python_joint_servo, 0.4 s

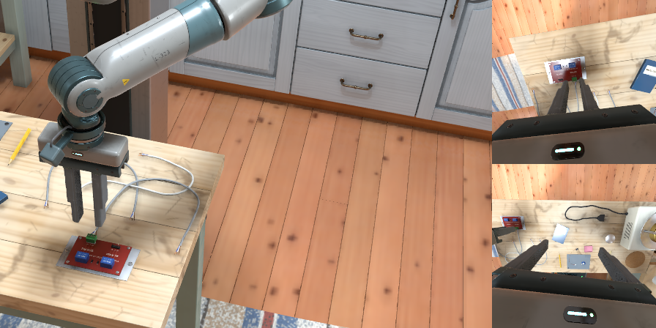R joints 113 -1 -100 51 -66 97 -129, 690 39 284, 0 0 -100, 0 -100 0, 128. L joints 109 44 -120 86 105 -75 44, 660 348 75, 0 0 -100, 13 -99 0, 27. Torso joints 622. Camera 1457 839 996, -73 -21 -65, -34 94 7
right.servo_j([1.978, -0.011, -1.739, 0.891, -1.145, 1.700, -2.246])
right.gripper.move(0.128)
left.servo_j([1.902, 0.771, -2.092, 1.507, 1.836, -1.311, 0.771])
left.gripper.move(0.027)
torso.move(0.622)

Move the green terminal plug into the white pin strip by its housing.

right.servo_j([1.979, -0.012, -1.739, 0.889, -1.145, 1.701, -2.247])
left.servo_j([1.982, 0.765, -2.072, 1.486, 1.889, -1.402, 0.751])
